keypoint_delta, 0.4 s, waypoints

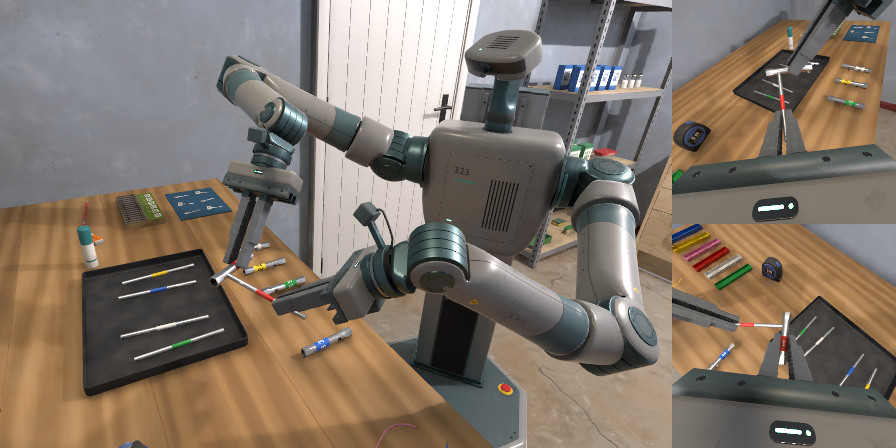R -152 360 597, -25 78 -57, -92 0 39, 14. L -63 390 520, -77 54 33, 39 0 92, 7. Camera 509, 2 43 90, 100 -4 0

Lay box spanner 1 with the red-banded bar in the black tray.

R500500501488501505513501494 L483455508526538481531538494
